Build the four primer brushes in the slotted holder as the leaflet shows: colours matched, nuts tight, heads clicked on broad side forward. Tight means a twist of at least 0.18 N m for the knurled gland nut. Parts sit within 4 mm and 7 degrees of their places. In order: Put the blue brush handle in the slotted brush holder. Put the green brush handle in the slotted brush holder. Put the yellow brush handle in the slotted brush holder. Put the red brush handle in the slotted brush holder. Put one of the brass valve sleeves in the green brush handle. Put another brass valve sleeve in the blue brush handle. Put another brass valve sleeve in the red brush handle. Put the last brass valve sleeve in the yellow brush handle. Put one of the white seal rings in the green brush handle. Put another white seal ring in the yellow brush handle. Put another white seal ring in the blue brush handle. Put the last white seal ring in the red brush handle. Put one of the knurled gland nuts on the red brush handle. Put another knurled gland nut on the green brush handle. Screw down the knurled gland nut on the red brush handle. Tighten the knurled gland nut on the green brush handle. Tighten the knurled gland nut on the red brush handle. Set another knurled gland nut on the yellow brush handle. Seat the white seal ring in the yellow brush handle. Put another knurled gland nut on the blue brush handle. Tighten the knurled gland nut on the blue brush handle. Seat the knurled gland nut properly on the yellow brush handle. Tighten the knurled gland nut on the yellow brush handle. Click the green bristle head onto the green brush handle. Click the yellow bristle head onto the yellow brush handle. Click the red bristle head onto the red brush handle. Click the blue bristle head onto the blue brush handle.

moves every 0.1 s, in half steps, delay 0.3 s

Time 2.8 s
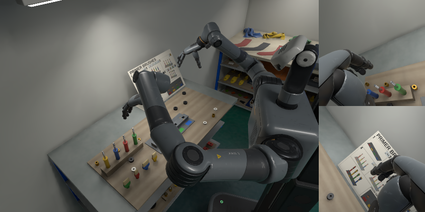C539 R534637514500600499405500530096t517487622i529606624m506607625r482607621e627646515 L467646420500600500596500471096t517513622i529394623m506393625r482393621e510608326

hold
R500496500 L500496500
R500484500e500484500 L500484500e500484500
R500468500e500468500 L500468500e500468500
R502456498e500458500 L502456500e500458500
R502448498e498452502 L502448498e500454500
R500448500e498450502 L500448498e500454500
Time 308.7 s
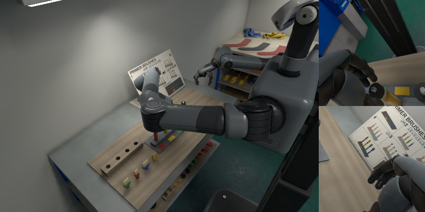C539 R558674522500600500404500527055t516510624i527582625m506582624r487540567e668638495 L495677450500600500400500501034t517478623i526428624m506428625r487460566e488608372

L499500496500390500500e501458413
L500500500502396500500e506444430
L500500502502414500500
L500500500502428500500
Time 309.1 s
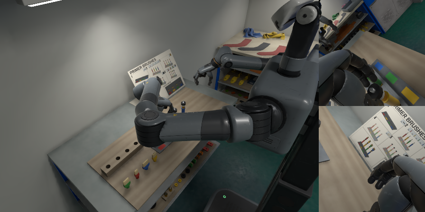C539 R558673521500600500404500527055t516510624i527582624m506582624r487540567e668637495 L494677449500600499430499429034t517478623i526428624m506428625r487460566e487602352

L500500498502436500500e506496469
L504500501502434498500e505542464
Re500502500 L504500501502428498500e505580462
L502498500502424502500e507584473
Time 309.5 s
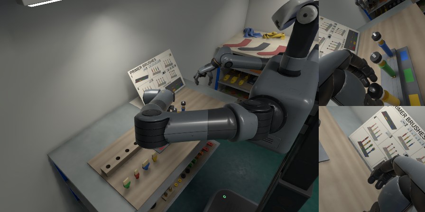C539 R558674521500600500404500527055t516510624i527582624m506582624r487540567e668638495 L494677449500600499480499402034t517478623i526428624m506428625r487460566e488595344

L500500500500412502500
L500500502500400502500t500498500i500501500m500502500
L500500502502392502500t500492500i499507500m500508500
L502498502502390502500t500494500i499506500m500506500
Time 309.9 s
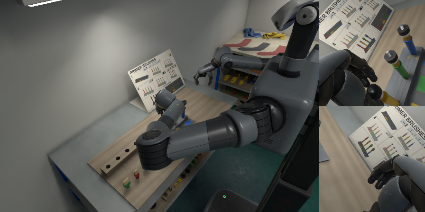C539 R558674521500600500404500527055t516510624i527582624m506582624r487540567e668638495 L495677449500600499529499404034t517478623i526428624m506428625r487460566e489607339

L502500500498392502500t501495499i500501500m500502499e504552593
L502500500498396502500t501491498i500503499m500503498r500500498
L502500500497432504500t501488497i500505499m500505498r500500497
L502500500498480502500
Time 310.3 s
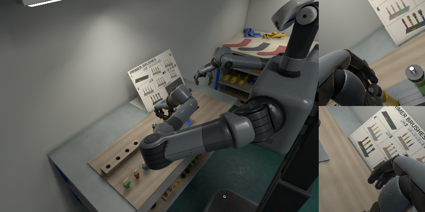C539 R558674521500600500404500527055t516510624i527582624m506582624r487540567e668638495 L495676449501600501593499464023t517473623i525433624m506433624r487460566e490623353

L500500498498536500500r500500497e491476472
L500502498500582500500t502490498i500506499m500506499r500500497
L498502498500604500500
L498502498500610500500t501489497r500500497e498448416
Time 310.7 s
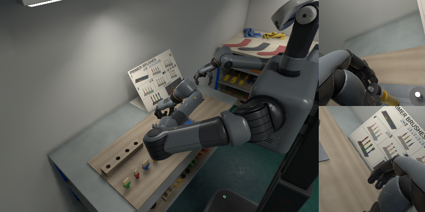C539 R558674522500600500404500527055t516510624i527582624m506582624r487540567e668638495 L495676450500600500598500481020t516470623i525433624m506434624r487460563e490625358

L500502500500612500500
L500502500500610498500
L500502500502596498500m500505498r500499498e498436477
L498502500502582498500
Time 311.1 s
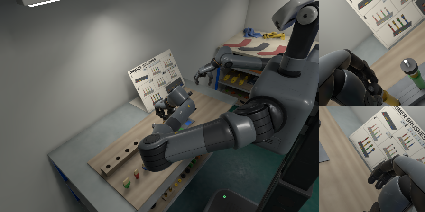C539 R558673521500600500404500527055t516510624i527582624m506582624r487540567e668638495 L495676449500600499564500423020t517470623i525434625m506435624r487460560e489617345

L496502499500574498500
L496502499500572498500t500489497r500499499
L498502500500570500500
L500502502500572500500e494524529
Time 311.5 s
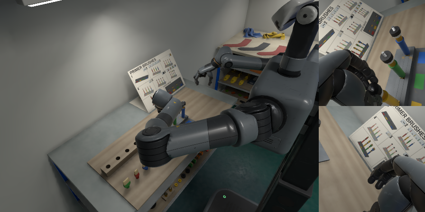C539 R558674521500600500404500527055t516510624i527582624m506582624r487540567e668638495 L495676449499600499500500400019t517470623i525434625m506435624r487459558e489604339

L502502500500586498500r500499499
L502502498500600498500
L504500501500608498500
L504500503498612498500t500491498i500505499m500504499
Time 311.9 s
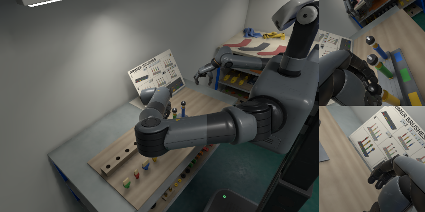C539 R558674521500600500404500527055t516510624i527582624m506582624r487540567e668638495 L494677449499600500441499419019t517470623i525434625m506435624r487458557e487604347

L504500503498612500500t500496499i500502499m500502499
L504500501500608500500t500501500i500499500m500499500e515512601
L504500499498574498500t500501500
L502500498498530500500t500501500i500498500m500498500
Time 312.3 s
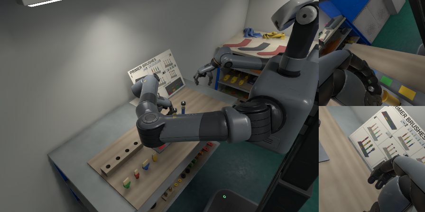C539 R558674521500600500404500527055t516510624i527582624m506582624r487540567e668638495 L494677449500600500401500487020t517471623i525434625m506435624r486457556e488611366

Lt500502500i500498500m500497500
Lt500505500i500495500m500495500r500500501
Lt500505500i500497500r500501505
Li500498500m500497500r500503506
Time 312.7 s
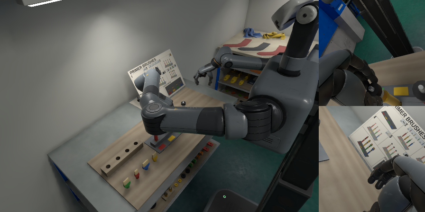C539 R558674521500600500404500527055t516510624i527582624m506582624r487540567e668638495 L495677449500600500402500520024t517473623i525431625m506433624r486457556e490612374

Lt500502500r500502507
L502500500500484500500r500501505
L500500500500442500500r500500504e489496451
L498500498500406500500
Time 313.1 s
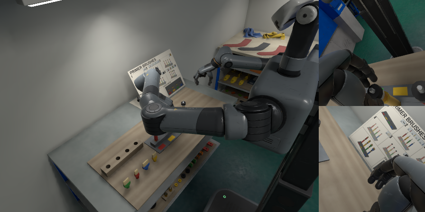C539 R558674521500600500404500527055t516510624i527582624m506582624r487540567e668638495 L495677449500600500402500520032t517477623i526428625m506428624r487460562e490612375

L499500496500392500500e489486402
L498500498502390500500r500500501
L500500500502394500500e501472413
L500500502502400498500
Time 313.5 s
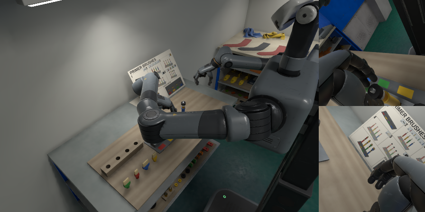C539 R558674521500600500404500527055t516510624i527582624m506582624r487540567e668637495 L494677449499600499408499461033t517478623i526428625m506428624r487460566e487610360

L500500502502412498500
L502500500502422500500
Re500500502 L504500499502426500500e510516461
L506500501502424500500e513566464
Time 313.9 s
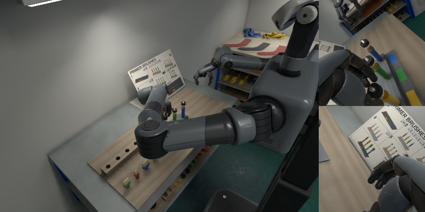C539 R558674521500600500404500527055t516510624i527582625m506582624r487540567e668637495 L494677449500600499458499409033t517478623i526428625m506428624r487460567e488604344

L504500501502418500500e516586471
L500498502502408500500
L500498502500398502500
L502498502500392502500t500495500i499506500m500505500
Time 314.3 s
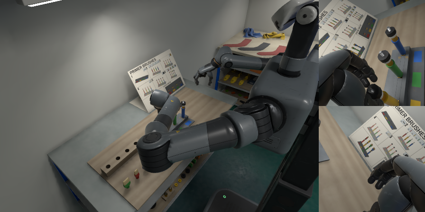C539 R558674521500600500404500527055t516510624i527582624m506582624r487540567e668637495 L495677449500600499507499400033t517478623i526428625m506428624r487460567e490609338

L502500502502390502500t500490500i499511500m500511500
L502500500500388502500t500497500i500502500m500501500
L502500500498388502500i500501500m500501500e517554601
L502500500497414504500t500500499i500502500m500501500
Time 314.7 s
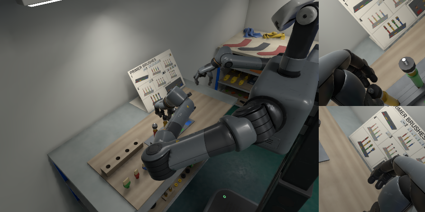C539 R558674521500600500404500527055t516510624i527582624m506582624r487540567e668637496 L495677449501600500581499441025t517474623i525433625m506433624r487460567e492628346

L502500500497460504500t500494499i499506499m500506499r500500499
L502500498498514502500t501489498i499508498m500507498r500500497
L498500498500566500500t501486497i499507498m500507498
L498500498500600500500r500500497e481450411
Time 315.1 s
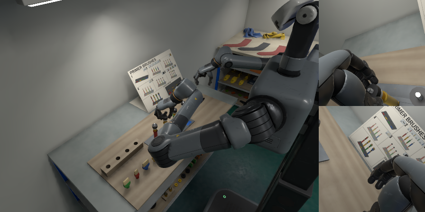C539 R558674522500600500404500527055t516510624i527582624m506582624r487540567e668637495 L495677450500600500600500496022t517474623i525436625m506434625r487460567e495637361

L498500498500610500500r500500497
L500500498502612498500r500500497
L500502500502612498500r500500497e495436434
L498502500502604498500
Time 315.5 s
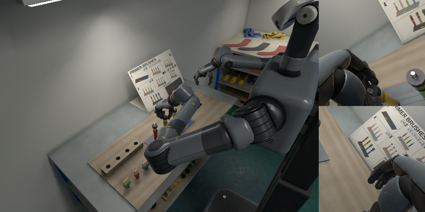C539 R558673521500600500404500527055t516510624i527582625m506582624r487540567e668637495 L495677449500600499584500446020t517472623i525436625m506435625r487460563e493631351

L498502500500592498500r500500497e489426486
L496502499500584498500
L496502499502582498500
L496502499502580498500r500499499
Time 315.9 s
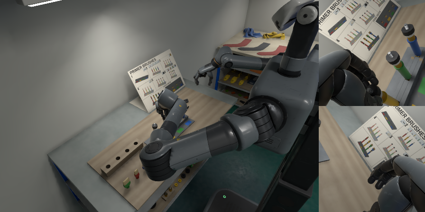C539 R558674521500600500404500527055t516510624i527582624m506582624r487540567e668637495 L495677449500600499521499402020t517472623i525436625m506435625r487460560e491618337

L498500502500580500500
L500500502500592500500e493530556
L502500502500606498500r500499499
L504500501500612498500
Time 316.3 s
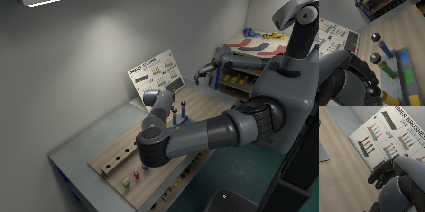C539 R558674521500600500404500527055t516510624i527582624m506582624r487540567e668637495 L494677449499600500455499411020t517472623i525436625m506435625r487459558e488607343

L504500501500612498500t500491498i500505499m500505498
L504500501498612500500t500497499i500502499m500502499e509510608
L504498501498604500500t500501500i500499500m500499500r500501501
L504498501498566500500t500501500i500499500m500498500
